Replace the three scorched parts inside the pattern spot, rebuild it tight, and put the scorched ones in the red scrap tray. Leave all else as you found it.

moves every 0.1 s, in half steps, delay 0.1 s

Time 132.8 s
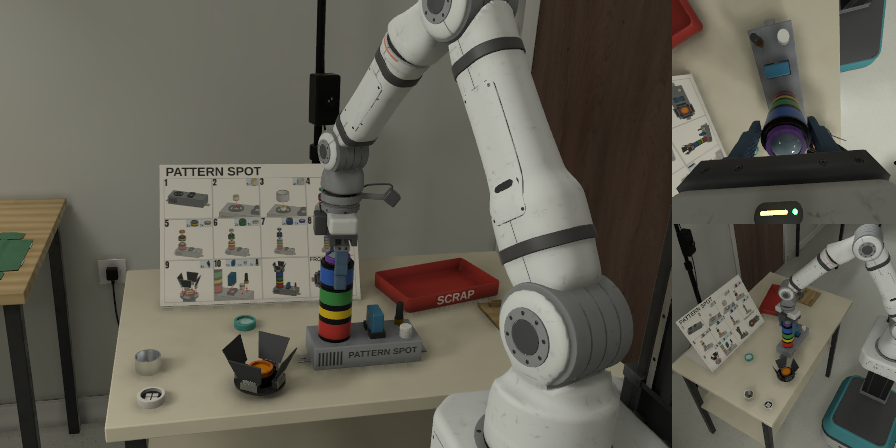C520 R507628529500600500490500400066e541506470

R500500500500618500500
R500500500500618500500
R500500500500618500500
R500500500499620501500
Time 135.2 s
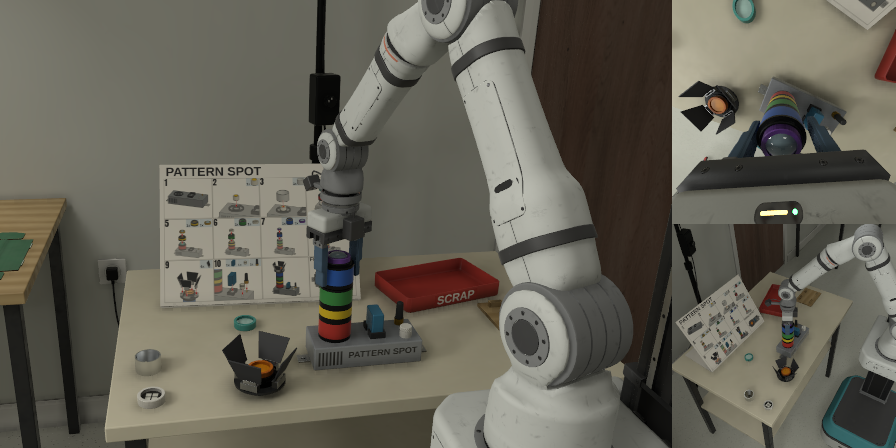C520 R507628529500600500575500567061e541506470

R501500501500500500460
R504500504500500500490
R504500504500500500490
R504500504500474500490
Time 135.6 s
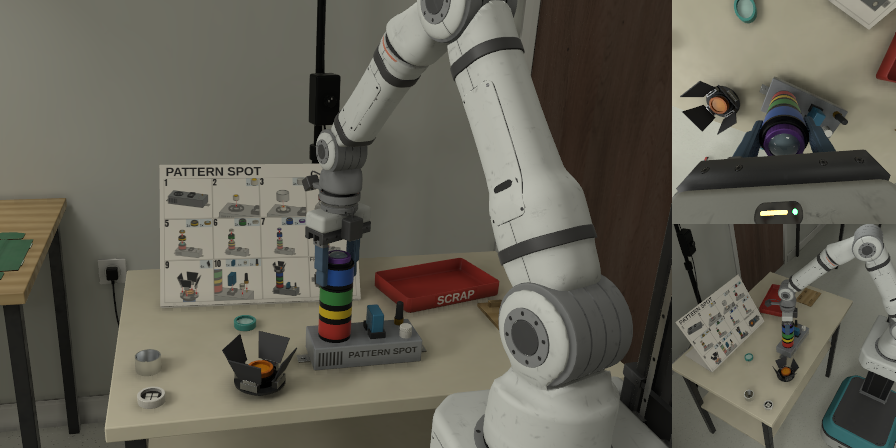C520 R506628529500600500575500567058e541506470

R504500504500430500500
R504500504501394501500
R504500504501382501500
R504500504500380500500
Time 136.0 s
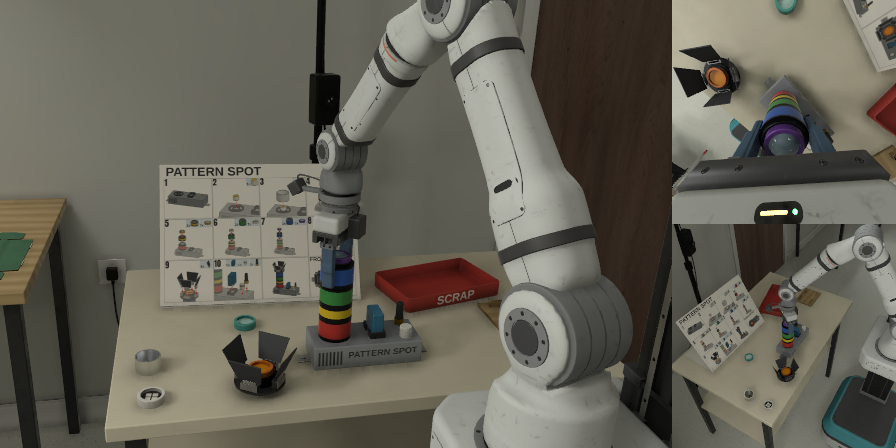C520 R506628529500600500522500598058e541506470

R504500504501380499500
R504500504501380499500
R504500504501380499500
R506500506501380499500
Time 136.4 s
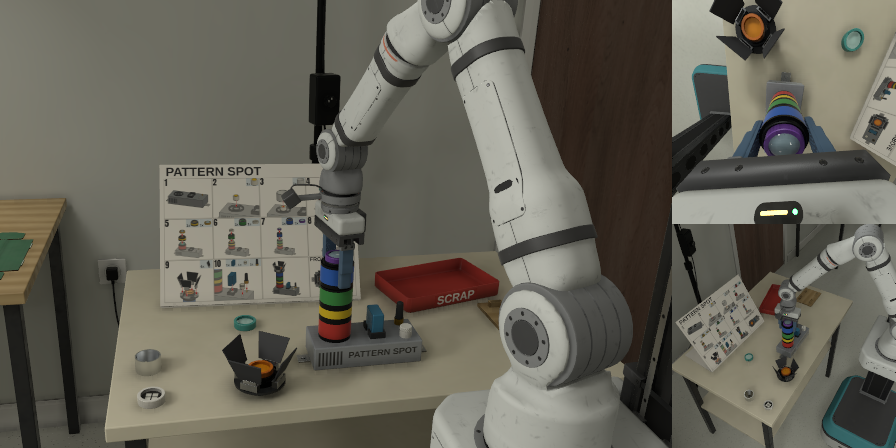C520 R506628529500600500442500582058e541506470

R504500507501380499500
R504500507501380499500
R504500507501380499500
R504500507503380500500
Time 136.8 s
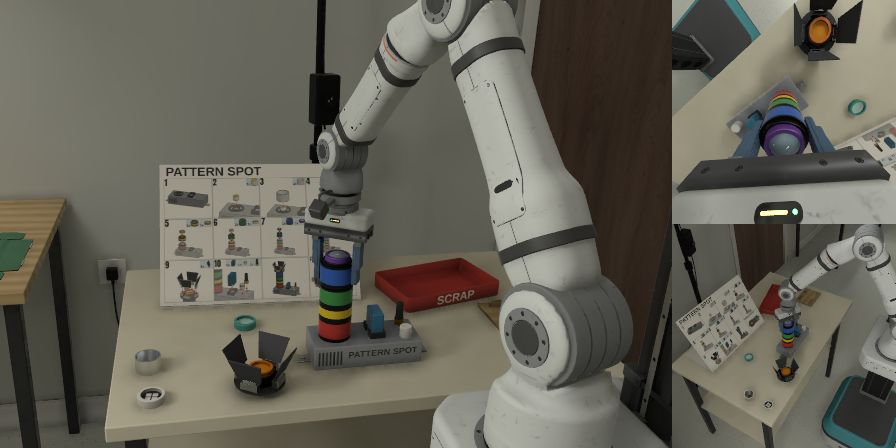C520 R506628529500600499401500512058e541506470

R504500507503380500500
R503500506503380500500
R502500507503380500500
R502500507503380500500
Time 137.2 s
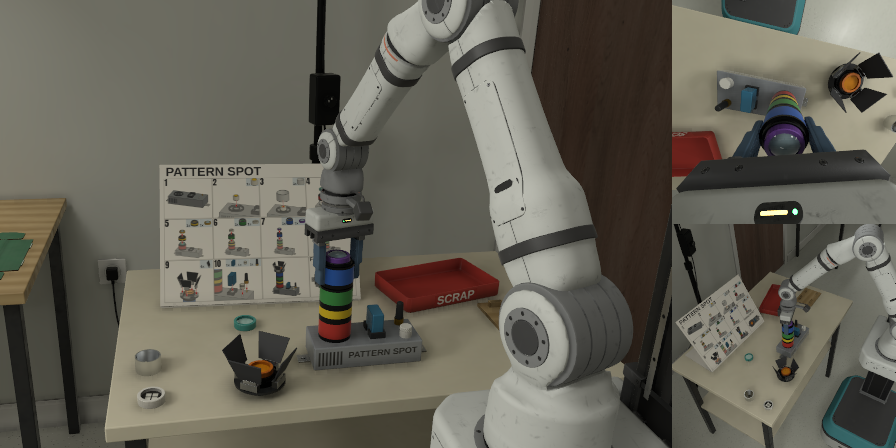C520 R507628529500600499425499434058e541506470

R502500507503380500500
R502500507503380500500
R502500507503380500500
R500500506503380500500
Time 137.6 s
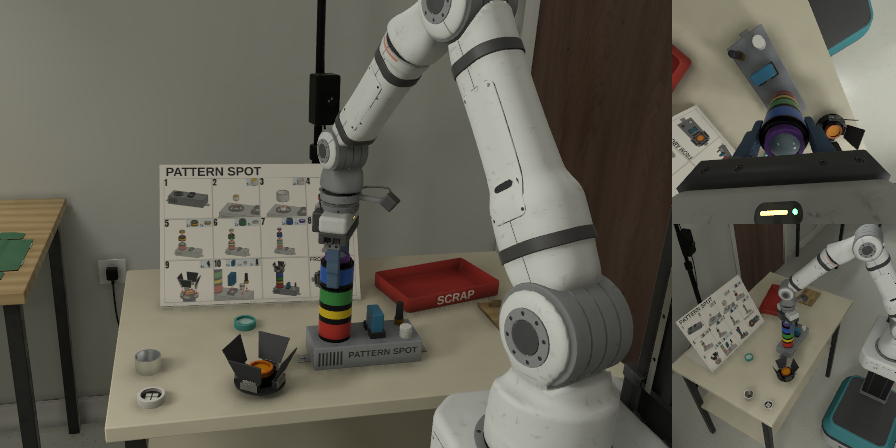C520 R507628529500600499509499400058e541506470

R502500504503380500500
R502500504501380501500
R502500504501380501500
R502500504501380501500
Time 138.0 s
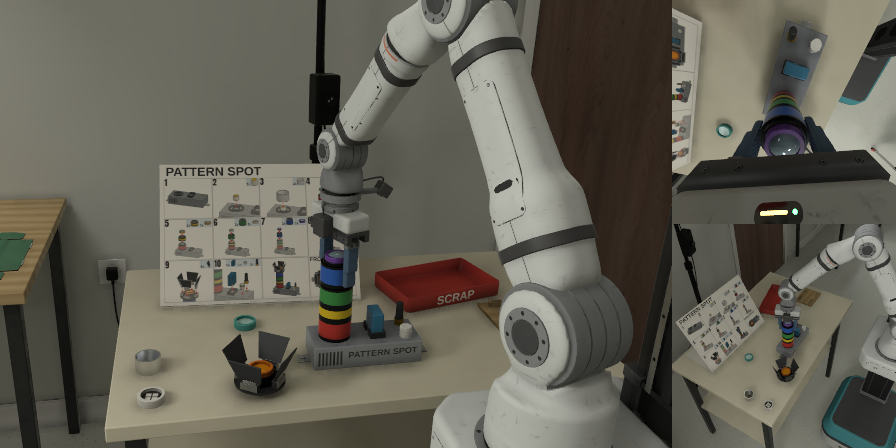C520 R507628529500600499573499432058e541506470

R502500504501380501500
R502500504501380501500
R502500504501380501500
R503500503501404501500
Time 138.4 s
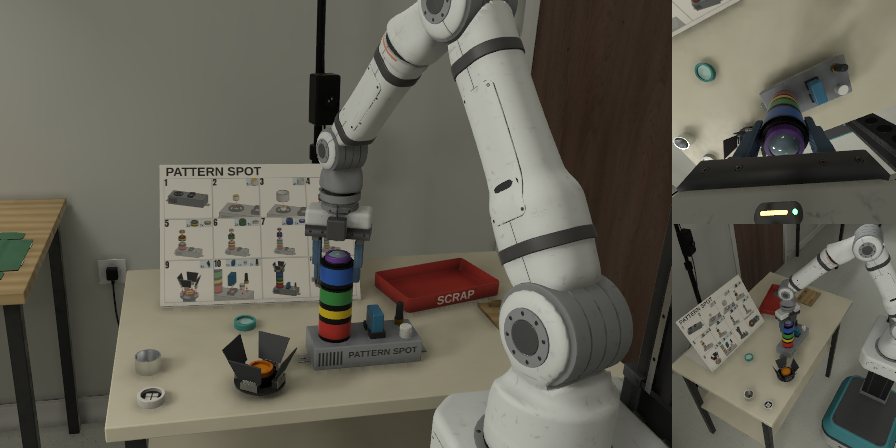C520 R507628529500600500600500509058e541506470

R503500503501448501500
hold
hold
hold
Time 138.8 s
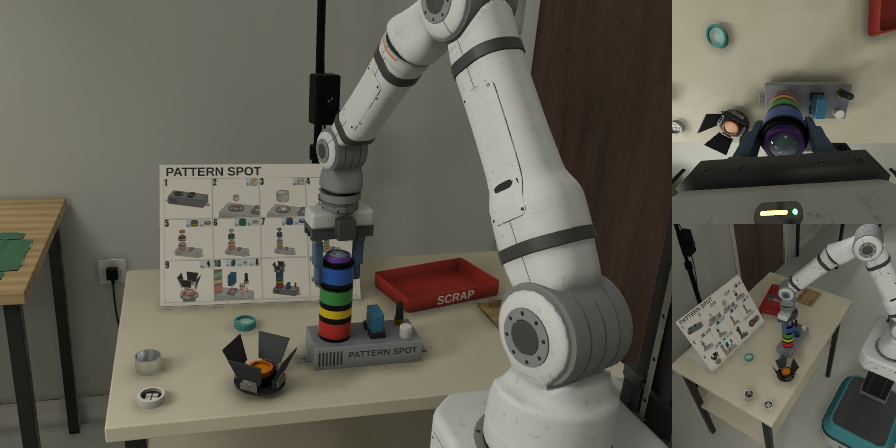C520 R506628529500600500595500531058e541506470

R503500503500500500510
R503500503500500500508
hold
hold
R500500500500520500500
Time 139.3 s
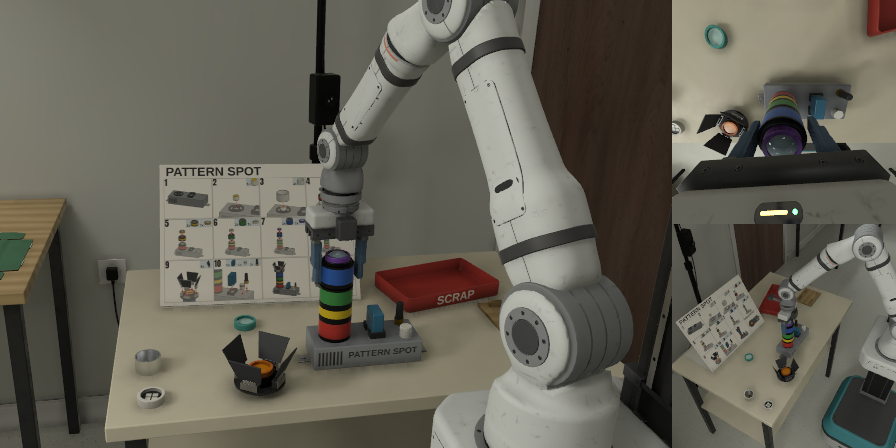C520 R507628529500600500595500531066e541506470

R500500500500556500500
R500500500501584501500
R500498500501594501500
R500498500500596500500
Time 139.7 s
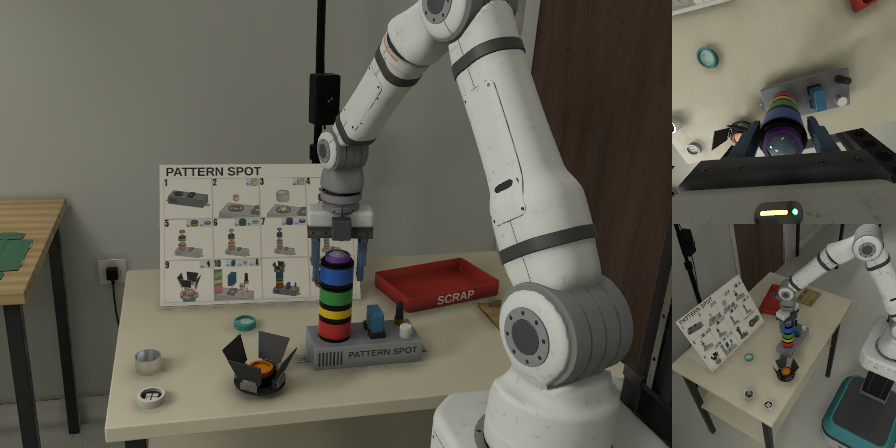C520 R507628529500600500599500489066e541506470

R500500500499596501500
R500500500500596500500
R500500500500596500500
R499500501500576500500
